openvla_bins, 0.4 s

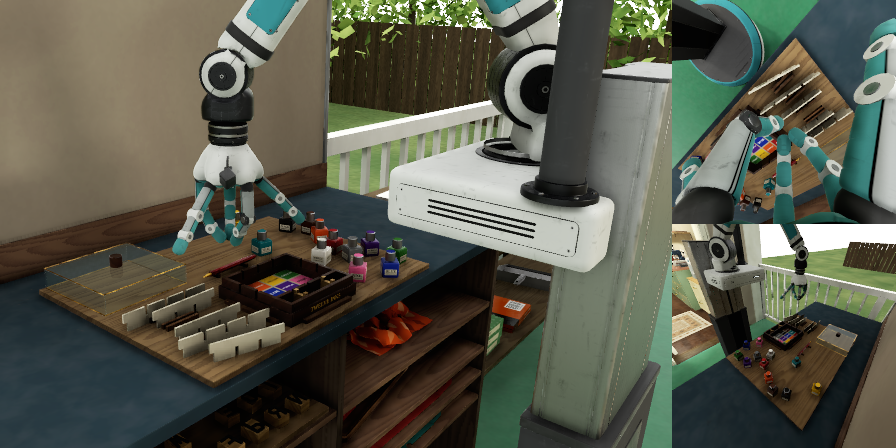R -169 17 1039, -4 95 32, -69 -25 67, 12, tips 0 -14 147, 113 -37 129, 8 11 147, -8 11 147, -113 -37 129. Base. Camera 560, 4 -95 -32

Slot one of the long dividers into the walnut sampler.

127 131 129 128 128 128 20 128 128 128 128 128 128 128 128 128 128 128 128 128 128 128 128 128 128
